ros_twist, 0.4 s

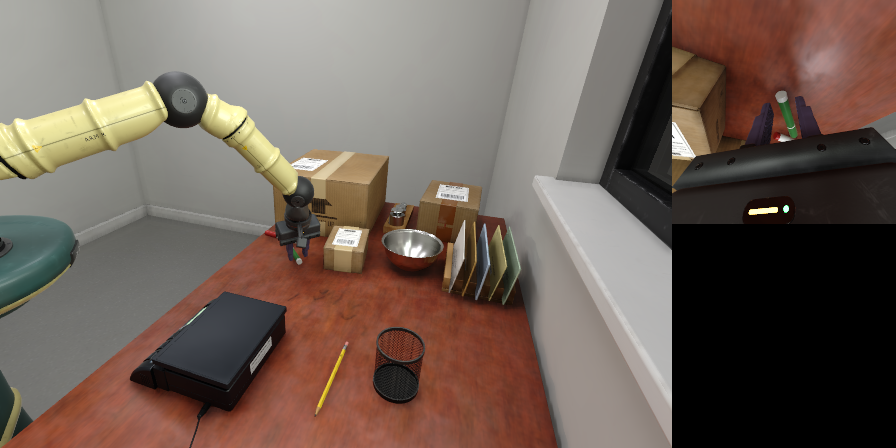R 677 122 34, 8 31 -95, -100 3 -7, 32. Camera 393 -693 527, 40 81 -42, 90 -44 2

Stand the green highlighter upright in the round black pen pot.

twist: {linear: {x: 0.004, y: 0.015, z: -0.035}, angular: {x: -0.01, y: -0.01, z: 0.00}}
gripper: {position: 0.032}
